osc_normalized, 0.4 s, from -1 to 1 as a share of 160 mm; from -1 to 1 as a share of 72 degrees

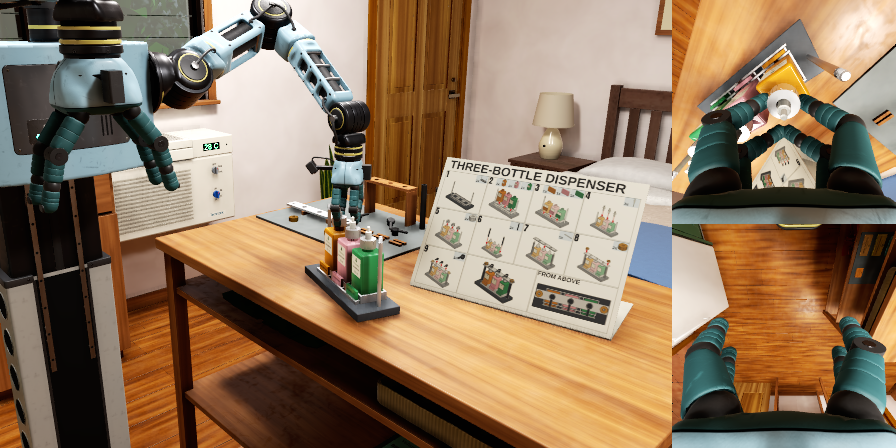R 555 -125 383, 0 0 -100, 0 100 0, 112, tips 19 -66 131, 19 66 131, -19 66 131, -19 -66 131. L 266 506 146, 0 0 -100, -60 80 0, 24, tips 18 20 130, 19 -20 131, -19 -5 125, -19 5 125. Base. Camera 1196 -376 548, -70 64 -31, 67 74 1

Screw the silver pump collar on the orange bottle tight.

[0.000, 0.000, 0.000, 0.000, 0.000, 0.000, -1.00, 0.000, 0.000, 0.000, 0.000, 0.000, 0.000, 0.000, 0.000, 0.000, 0.000, 0.000, 0.000, 0.013, -0.067, -0.002, 0.008, -0.003, -0.467, 0.84, 0.000, 0.000, 0.000, 0.000, 0.000, 0.000, 0.000, 0.000, 0.000, 0.000, 0.000, 0.000, 0.000, 0.000, 0.000]
